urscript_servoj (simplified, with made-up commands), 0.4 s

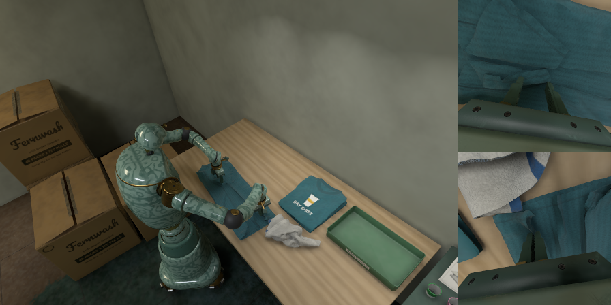R joints 74 56 -91 90 101 -84 -27, 476 -348 37, -1 0 -100, -100 6 1, 3. L joints 75 17 -95 97 99 -99 -70, 409 30 53, 0 1 -100, -5 -100 -1, 45. Torso joints 346. Base. Camera -13 -1184 1428, 30 68 -67, 85 -51 -14
right: servoj([1.2841, 0.9809, -1.5835, 1.5700, 1.7675, -1.4610, -0.4633])
right: rq_move(248)
left: servoj([1.3109, 0.2988, -1.6523, 1.6972, 1.7248, -1.7348, -1.2241])
left: rq_move(152)
set_torso([0.346])
set_base([0.000, 0.000, 0.0000])

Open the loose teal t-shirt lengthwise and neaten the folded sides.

right: servoj([1.2850, 0.9953, -1.5851, 1.5957, 1.7659, -1.4650, -0.4509])
right: rq_move(244)
set_base([0.000, 0.000, -0.0001])
